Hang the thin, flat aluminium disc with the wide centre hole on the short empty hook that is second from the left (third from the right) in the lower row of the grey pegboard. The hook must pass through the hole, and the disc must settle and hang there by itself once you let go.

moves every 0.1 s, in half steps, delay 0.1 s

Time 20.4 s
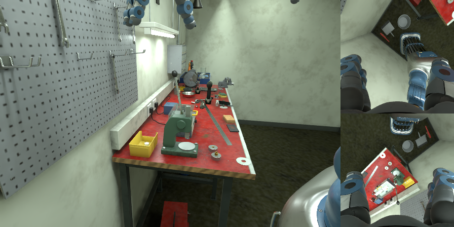C519 R577466406500600500417500444114t500428616i515570617m485570617e634452372 L496487363500600500582500557115t500572616i515429617m485429617e540455302

hold
R500504500 L500504500
R500512500e500514500 L500512500e500514500
R502524498e498528500 L500526498e500528500
R502538498e500538500 L500538498e500538500
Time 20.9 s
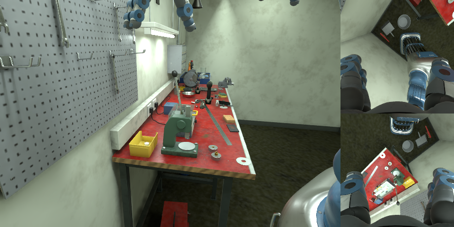C519 R577469406500600500417500444114t500428616i515570617m485570617e634455372 L496490363500600500582500557115t500572616i515429617m485429617e539458302

R500546500e506540499 L502546500e502540498
R500548500e506540499 L502548500e502540498
R502544500e504540499 L500542500e500540498
R502538500e500540500 L500538500e500540500
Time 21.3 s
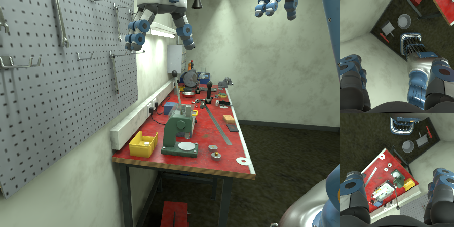C519 R577480406500600500417500444114t500428616i515570617m485570617e635464372 L496501363500600500582500557115t500572616i515429617m485429617e540467302

R500538500e498540500 L500538498e500540500
R500540498e500540500 L500540500e500540500
R500540498e500540500 L500540500e500540500
R500538500e500540500 L502538500e500540500
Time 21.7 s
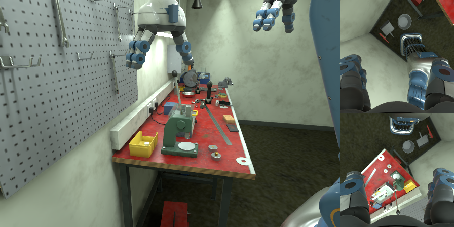C519 R577488406500600500417500444114t500428616i515570617m485570617e635473372 L496510363500600500582500557115t500572616i515429617m485429617e540476302

R502540500e500540500 L502538498e500540500
R502540500e500540500 L500540498e500540500
R500538500e500540500 L500540500e500540500
R500538500e500540500 L500538500e500540500
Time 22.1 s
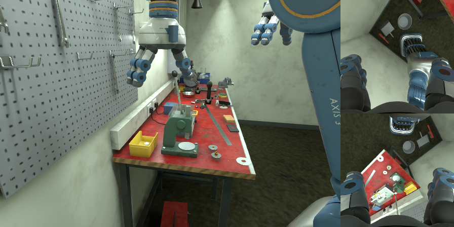C519 R577499406500600500417500444114t500428616i515570617m485570617e635482372 L496520363500600500582500557115t500572616i515429617m485429617e540485302

R500534500e498540500 L502534500e500540502
R502526498e490542502 L502526500e499540504
R500514498e492526500 L500514500e498526502
hold
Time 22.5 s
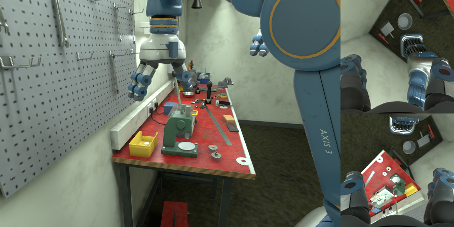C519 R577503406500600500417500444114t500428616i515570617m485570617e634490372 L496525363500600500582500557115t500572616i515429617m485429617e539493303

hold
R502500500
hold
hold
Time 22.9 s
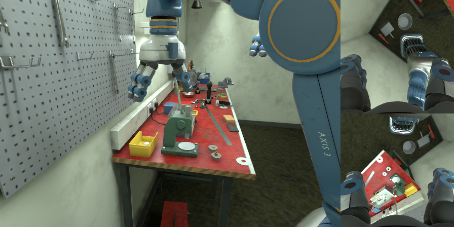C519 R577503406500600500417500444114t500428616i515570617m485570617e634489372 L496525363500600500582500557115t500572616i515429617m485429617e539492302

hold
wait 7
L502500500
L507504505
L513510512500502500500t500498500i500502500m500502500
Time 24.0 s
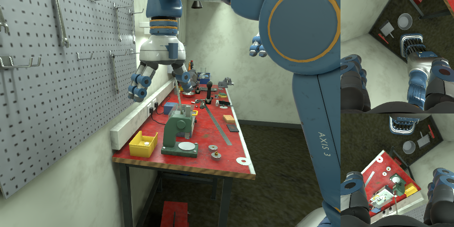C519 R577503406500600500417500444114t500428616i515570617m485570617e634489372 L497525363500600500582500557115t500572616i515429617m485429617e540492302

L524522524500504500500t500497501i500503501m500503501
L536532535502504500500t500499500i500502500m500502500
L549542547502506500500t500498501i500502501m500502501
L557550555502508500500t500492503i500506502m500506502
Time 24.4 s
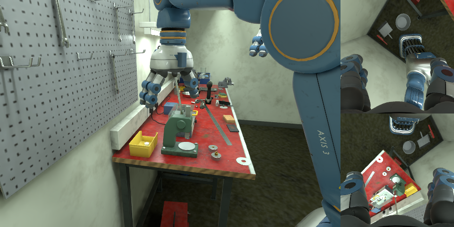C519 R577503406500600500417500444114t500428616i515570617m485570617e634489372 L506534372500600501585500553114t500569617i515432618m485432618e540492304

L562554560502508500500t500497500i500503500m500503500
L562554560502508500500t500495502i500504501m500504501
L562554560502508500500t500503498i500498498m500498498
L562556560502508500500t500499498i500502498m500502498
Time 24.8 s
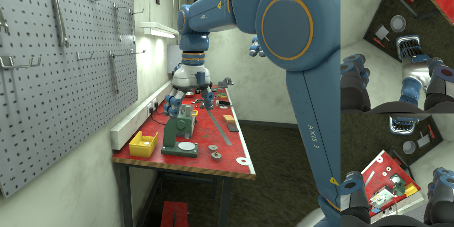C519 R577503406500600500417500444114t500428616i515570617m485570617e634489372 L520546386500600501588499548108t500566617i515436618m485436618e540493310

L563556562502508500500i500502499m500502499
L563556562502508500500t500498499i500503499m500503499
L562556560502508500500t500496500i500504500m500504500
L564554560502508500500t500496500i500504500m500504500
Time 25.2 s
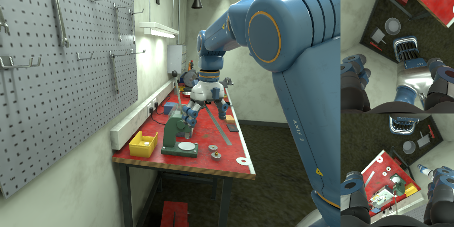C519 R577503406500600500417500444114t500428616i515570617m485570617e634489372 L532557398501600502590499543102t500563616i515439617m485439617e541495321

L564554560504508499500t500496500i500504500m500504500
L562556560504508499500t500496500i500505500m500505500
L562556560502508500500t500496500
L563556562502508502500t500496500i500505500m500505500
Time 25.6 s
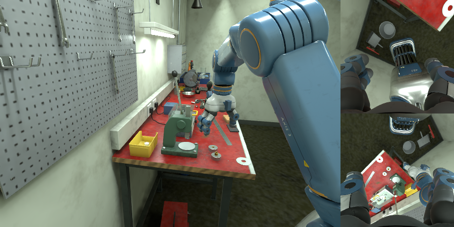C519 R577503406500600500417500444114t500428616i515570617m485570617e634489372 L546570412501600503593498537092t500559616i515444617m485444617e543499335

L563556562502508502500t500496500
L562554560502508500500t500496500i500505500m500505500
L562554560502508500500t500496500
L562556560502510500500t500498500
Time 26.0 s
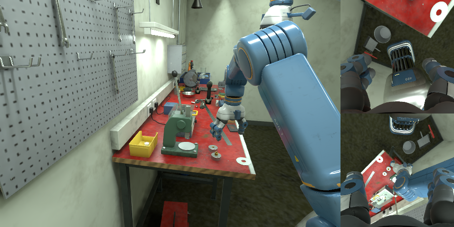C519 R577503406500600500417500444114t500428616i515570617m485570617e634489372 L560582426501600504595498531083t500554616i515448617m485448617e549507350

L562556560504510499500t500489500i500509500m500509500
L562556560504508499500t500496500i500505500m500505500
L564556560502508500500t500496500e534560562
L563556562502508500500t500495500i500505500m500505500
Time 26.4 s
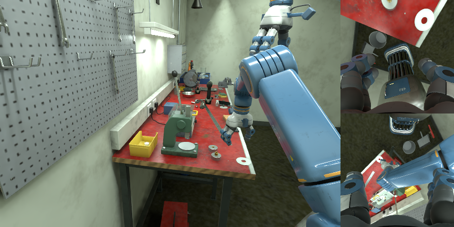C519 R577503406500600500417500444114t500428616i515570617m485570617e634489372 L576597441502600505597497523072t500548616i515454617m485454617e556518365

L563554562504508499500t500488499i500510499m500510499
L560556559502508502500t500497497i500503497m500503497
L555558554502506502500t500498499i500501499m500501499
L545560547502504500500t500504499i500497499m500497499
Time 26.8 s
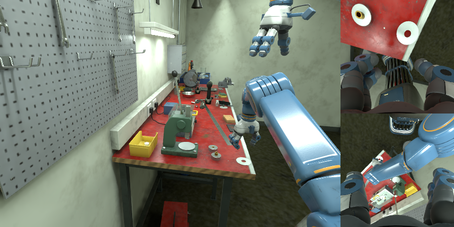C519 R577503406500600500417500444114t500428616i515570617m485570617e633489372 L587608453501600506598498519061t500542615i515459616m485459616e568536377

L531562540502504500500t500501500i500499500m500499500
L523562532t500495499i500504499m500504499
L513554522502502500500t500501500i500499500m500499500
L505544515t500496499i500503499m500503499
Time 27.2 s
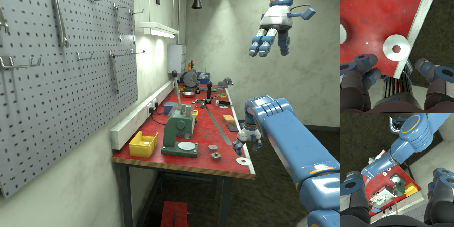C519 R577503406500600500417500444114t500428616i515570617m485570617e633489372 L593621460502600507599497516059t500541614i515460615m485460615e575553382

L502532510t500502498i500498499m500498499
L501520506t500499499i500501499m500501499
Lt500495499i500504499m500504499
L500500500t500502500i500499500m500499500
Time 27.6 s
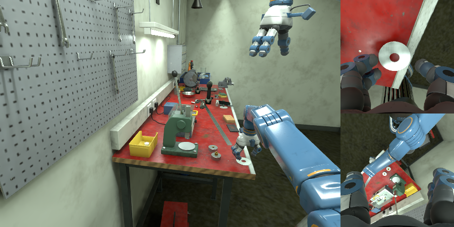C519 R577503406500600500417500444114t500428616i515570617m485570617e634489372 L593626462502600507599497516058t500541613i515460614m485460614e577559383

Li500498500m500498500
hold
L500500500
L498504498
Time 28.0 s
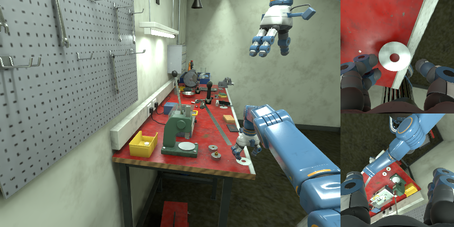C519 R577503406500600500417500444114t500428616i515570617m485570617e634489372 L593626462502600507599497516062t500543613i515459614m485459614e577559383

L496508499
L496508499
L496510499
L496510499
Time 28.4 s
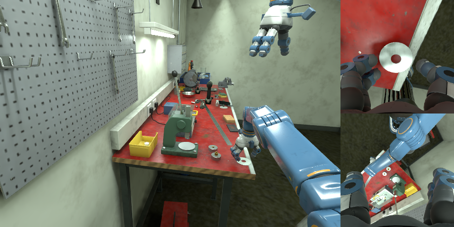C519 R577503406500600500417500444114t500428616i515570617m485570617e634489372 L592629462502600507599497516062t500543613i515458614m485458614e576559383

L498510498
L500510498
L502510500
L502508500
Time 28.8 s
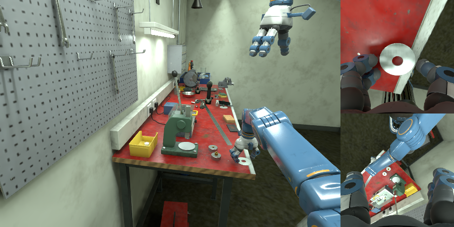C519 R577503406500600500417500444114t500428616i515570617m485570617e634489372 L591631462502600507599497516062t500543613i515458614m485458614e576560383

L502504500
L500504500
L500504500
L500504500
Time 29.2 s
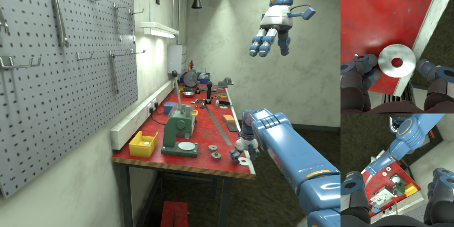C519 R577503406500600500417500444114t500428616i515570617m485570617e634489372 L591632462502600507599497516062t500543613i515458614m485458614e576561383

hold
L500504498
L500506500m500499500
L500508500
L502510500
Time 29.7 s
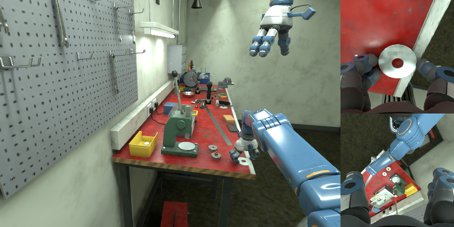C519 R577503406500600500417500444114t500428616i515570617m485570617e634489372 L591632462501600507599497516062t500543613i515458614m485459614e577562383

L502500500m500498501
hold
L500500500
hold
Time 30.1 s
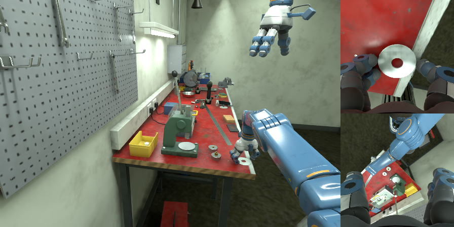C519 R577503406500600500417500444114t500428616i515570617m485570617e634489372 L591632462501600507599497516063t500543613i515458614m485458614e577561383

Lm500499501
hold
Lm500501500
L500504500t500497500i500502500m500503500
L500506500t500495499i500504499m500505499
L502508500t500493498i500505499m500506499
Lt500496499m500504499
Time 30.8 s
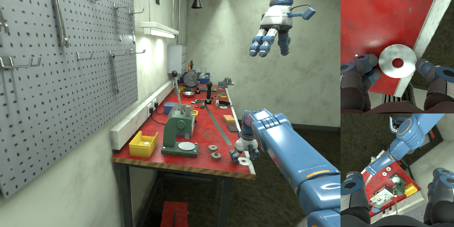C519 R577503406500600500417500444114t500428616i515570617m485570617e634489372 L591633461501600507599498516058t500541613i515460614m485460613e576562383

L502508500t500496498i500504499m500504499
L502508500t500497499m500504499
L502508500t500496498i500503498
Li500503498m500504499
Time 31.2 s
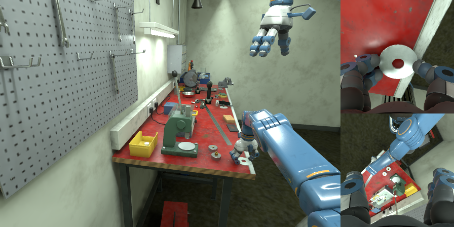C519 R577503406500600500417500444114t500428616i515570617m485570617e634489372 L591633461502600507599497516051t500537611i515463613m485463612e576562383

Lm500503499
Lt500500499i500501499m500501500
hold
Li500501499m500502500
hold
L502502500t500499500
L502496500m500502499
L502484498t500498499
L501472496
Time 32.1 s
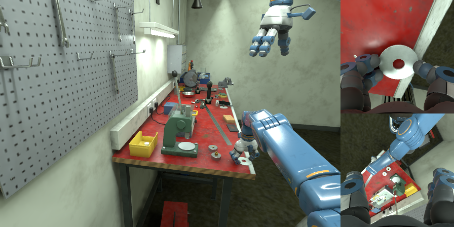C519 R577503406500600500417500444114t500428616i515570617m485570617e634489372 L591633461502600507599497516051t500538610i515464612m485464611e576560383

L499466494
L499472494i500502499
L499484496
hold
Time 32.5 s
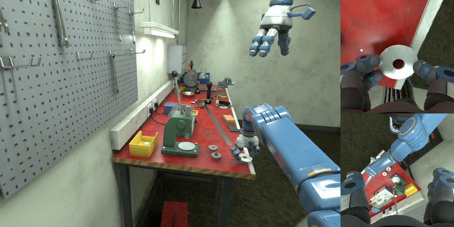C519 R577503406500600500417500444114t500428616i515570617m485570617e634489372 L591627460502600507599497516051t500538610i515464612m485464611e575555383

hold
hold
R500492498e500492500 L500492500e500492500
R500478500e500478500 L502478500e500480500
